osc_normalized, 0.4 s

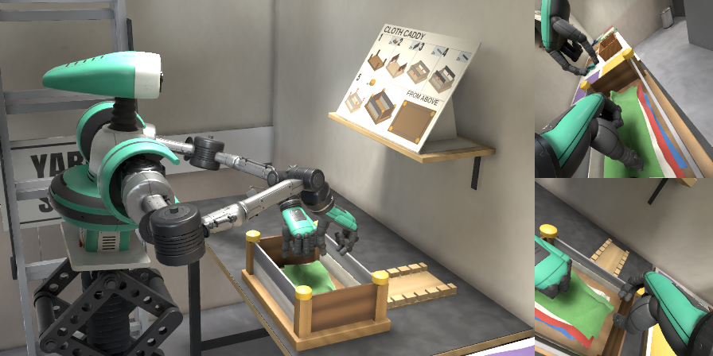R 451 -381 1002, -6 9 -99, 100 0 -6, 31, tips 15 24 124, 23 69 125, 6 70 125, -10 40 66, -22 39 60. L 429 -232 904, -3 -10 -99, -9 99 -10, 37, tips 15 12 123, 20 -36 72, 6 -43 74, -10 -40 66, -22 -39 61. Base. Camera -222 -1565 1660, 37 87 -34, 92 -39 2

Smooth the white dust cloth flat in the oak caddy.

[0.000, 0.000, 0.000, 0.000, 0.000, 0.000, 0.36, 0.000, 0.000, 0.000, 0.000, 0.000, 0.000, 0.000, 0.000, 0.000, 0.000, 0.000, 0.000, 0.000, 0.000, 0.000, -0.035, 0.107, -0.089, 0.020, -0.027, -0.111, 0.24, 0.000, 0.000, 0.000, 0.000, 0.000, 0.000, 0.000, 0.000, 0.000, 0.000, 0.000, 0.000, 0.000, 0.000, 0.000, 0.000, 0.000, 0.000]
